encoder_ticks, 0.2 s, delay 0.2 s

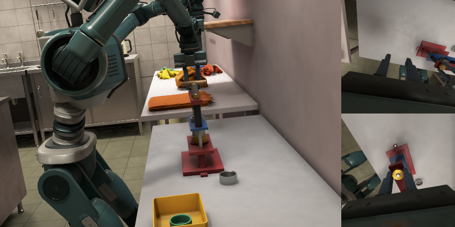R joints 137 -10 -129 92 -33 57 164, 384 69 263, 0 0 -100, 99 -15 0, 27. L joints 134 55 -117 100 -65 96 -140, 433 295 369, 0 0 -100, 0 -100 0, 38. Torso joints 396. Base. Camera 320 -1335 496, -2 97 -22, 99 -1 -11
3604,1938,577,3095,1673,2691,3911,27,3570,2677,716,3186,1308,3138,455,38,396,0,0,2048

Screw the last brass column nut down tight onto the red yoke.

3609,1935,569,3095,1677,2688,3934,42,3569,2676,715,3185,1308,3138,455,38,396,0,0,2048
